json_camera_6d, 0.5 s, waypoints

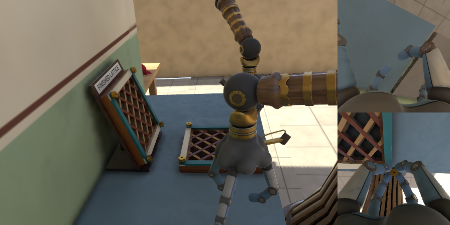R 346 0 1394, 9 90 42, 78 -32 53, 20, tips 0 -19 178, 20 -1 179, 0 21 178, -20 -1 179. L 183 210 804, 9 90 42, 85 15 -51, 33, tips 0 26 163, 146 0 157, 0 -26 162, -146 0 158. Base. Camera 713, -9 -90 -42
{"right": {"position": [0.346, 0.000, 1.394], "rotation": [-0.617, -0.287, 0.733, 0.782, -0.325, 0.532], "gripper": 0.020, "thumb": [0.000, -0.019, 0.178], "index": [0.020, -0.001, 0.179], "middle": [0.000, 0.021, 0.178], "ring": [-0.020, -0.001, 0.179]}, "left": {"position": [0.183, 0.210, 0.804], "rotation": [0.524, -0.404, 0.750, 0.847, 0.154, -0.509], "gripper": 0.033, "thumb": [0.000, 0.026, 0.163], "index": [0.146, 0.000, 0.157], "middle": [0.000, -0.026, 0.162], "ring": [-0.146, 0.000, 0.158]}, "base": [0.000, 0.000, 0.000]}

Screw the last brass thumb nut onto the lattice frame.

{"right": {"position": [0.361, 0.028, 1.382], "rotation": [-0.689, -0.247, 0.681, 0.718, -0.356, 0.598], "gripper": 0.006, "thumb": [0.000, -0.008, 0.172], "index": [0.002, 0.001, 0.169], "middle": [0.000, 0.004, 0.169], "ring": [-0.002, 0.000, 0.169]}, "left": {"position": [0.183, 0.210, 0.804], "rotation": [0.524, -0.404, 0.750, 0.847, 0.154, -0.509], "gripper": 0.033, "thumb": [0.000, 0.026, 0.163], "index": [0.146, 0.000, 0.157], "middle": [0.000, -0.025, 0.162], "ring": [-0.146, 0.000, 0.158]}, "base": [0.000, 0.000, 0.000]}
